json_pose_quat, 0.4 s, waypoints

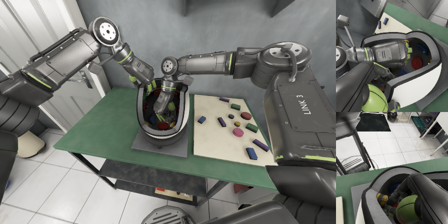R 432 -117 139, -11 -34 -93, -39 88 -28, 0, tips 15 38 124, 17 52 124, 6 44 73, -10 40 66, -21 39 59. L 534 -21 250, 42 1 -91, 46 86 22, 26, tips 10 -23 123, 25 -64 126, 3 -63 126, -10 -43 56, -22 -41 51. Base. Camera 106 -20 506, 71 -18 -68, -24 -97 0
{"right": {"position": [0.432, -0.117, 0.139], "rotation": [0.089, 0.187, -0.965, 0.160], "gripper": 0.000, "thumb": [0.015, 0.038, 0.124], "index": [0.017, 0.052, 0.124], "middle": [0.006, 0.044, 0.073], "ring": [-0.010, 0.040, 0.066], "little": [-0.021, 0.039, 0.059]}, "left": {"position": [0.534, -0.021, 0.250], "rotation": [0.205, 0.256, 0.943, 0.062], "gripper": 0.026, "thumb": [0.010, -0.023, 0.123], "index": [0.025, -0.064, 0.126], "middle": [0.003, -0.063, 0.126], "ring": [-0.010, -0.043, 0.056], "little": [-0.022, -0.041, 0.051]}, "base": [0.000, 0.000, 0.000]}

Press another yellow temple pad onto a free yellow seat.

{"right": {"position": [0.425, -0.121, 0.134], "rotation": [0.089, 0.188, -0.965, 0.157], "index": [0.016, 0.058, 0.125], "middle": [0.007, 0.043, 0.074], "ring": [-0.011, 0.040, 0.066], "little": [-0.021, 0.039, 0.060]}, "left": {"position": [0.537, -0.018, 0.251], "rotation": [0.204, 0.264, 0.941, 0.062], "gripper": 0.012, "thumb": [0.021, -0.076, 0.094], "index": [0.020, -0.040, 0.116], "middle": [0.005, -0.039, 0.113], "ring": [-0.011, -0.042, 0.056], "little": [-0.021, -0.041, 0.052]}, "base": [0.000, 0.000, -0.001]}
